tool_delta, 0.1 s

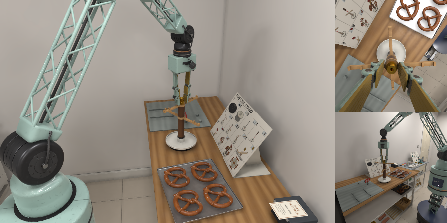R 65 571 1220, 0 100 0, -84 0 -54, 42. Base. Camera 862, -1 47 88, 100 2 0

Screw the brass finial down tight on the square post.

R500500500500500460500 B500500500
